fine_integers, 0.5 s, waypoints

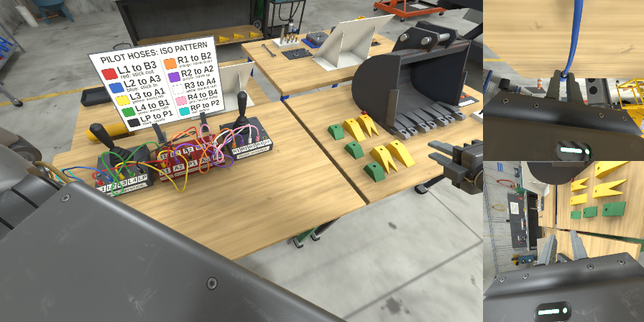R 635 -302 306, 83 35 -44, -20 -56 -81, 27. L 33 578 96, -40 -42 -81, 57 -81 13, 13. Base. Head 25 53. Camera 117 32 693, 54 25 -80, 42 -91 0
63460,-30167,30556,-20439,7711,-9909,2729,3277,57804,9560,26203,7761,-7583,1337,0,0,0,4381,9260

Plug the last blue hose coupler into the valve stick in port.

63451,-30201,30554,-20438,7709,-9902,2729,14618,53722,19198,27806,2803,-1344,30,0,0,1,4371,9260
